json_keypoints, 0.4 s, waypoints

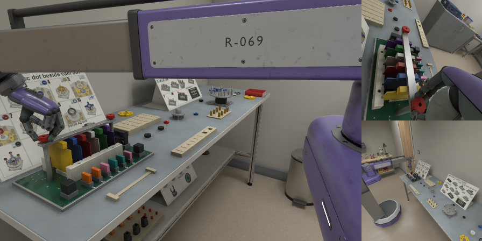R 752 -111 141, 8 5 -100, -78 -62 -10, 20, tips 14 29 121, 24 63 123, 6 64 122, -8 28 65, -17 31 56. Base. Camera 229 359 394, 29 -90 -32, -95 -31 2
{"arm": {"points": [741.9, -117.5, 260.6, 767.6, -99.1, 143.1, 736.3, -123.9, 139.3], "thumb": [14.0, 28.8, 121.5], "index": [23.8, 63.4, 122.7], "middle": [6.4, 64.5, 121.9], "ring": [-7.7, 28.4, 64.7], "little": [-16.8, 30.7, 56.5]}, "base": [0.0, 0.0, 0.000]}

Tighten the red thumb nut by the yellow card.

{"arm": {"points": [741.2, -116.9, 261.6, 762.2, -106.3, 143.2, 740.0, -118.0, 140.9], "thumb": [17.2, 45.5, 115.6], "index": [22.6, 56.0, 121.3], "middle": [5.7, 58.0, 119.9], "ring": [-7.9, 28.5, 63.1], "little": [-16.0, 30.5, 58.0]}}
